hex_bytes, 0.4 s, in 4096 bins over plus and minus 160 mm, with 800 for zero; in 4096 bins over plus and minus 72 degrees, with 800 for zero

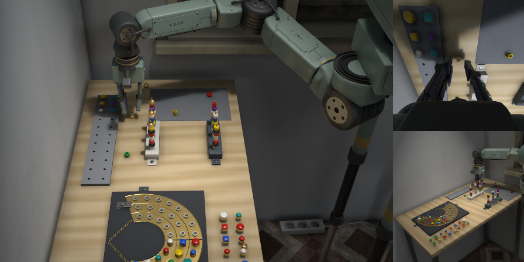R -172 881 1141, 0 100 0, 100 0 4, 27. Camera 1731, 1 65 76, 100 -2 0

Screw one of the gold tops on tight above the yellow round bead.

80C7F88617FF7F2803C76
